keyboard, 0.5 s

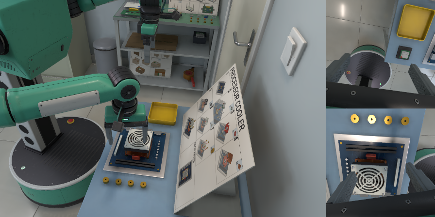R -87 567 504, 0 100 -1, -99 0 -11, 93. L -33 450 852, -1 100 0, -12 0 -99, 110. Camera 675, 3 66 76, 100 -4 0

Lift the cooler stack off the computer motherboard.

R> d26 f42 w36 e11
